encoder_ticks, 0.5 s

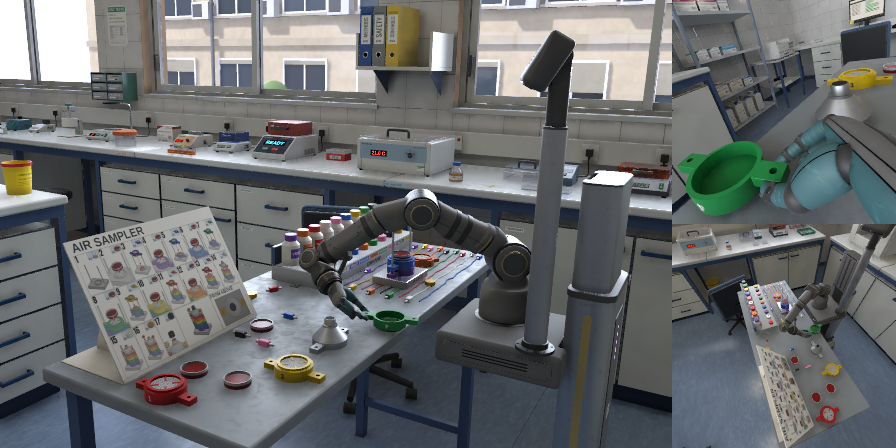R joints -33 54 -10 72 54 104 -72, 320 286 22, -82 -22 -53, -26 97 0, 8, tips 13 24 104, 14 54 105, 5 37 59. Torso joints 437. Base. Camera -364 1581 606, 50 -83 -24, -86 -51 1
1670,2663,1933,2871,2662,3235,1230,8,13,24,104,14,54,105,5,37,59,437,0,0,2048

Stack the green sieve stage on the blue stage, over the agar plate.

1681,2652,1931,2875,2664,3236,1225,0,14,37,100,15,42,101,5,37,54,437,0,0,2048
